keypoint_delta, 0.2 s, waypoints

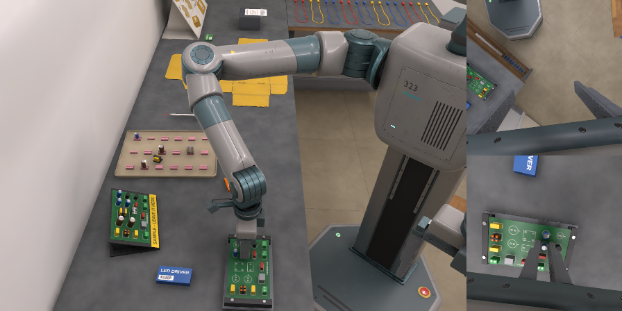R 37 941 633, 0 100 0, 4 0 100, 18. L 350 630 338, 0 100 0, 73 0 -69, 128. Base. Camera 992, 0 68 73, 100 -1 0

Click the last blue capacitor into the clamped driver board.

R499487499500500491501500509 L499500500 B500500500
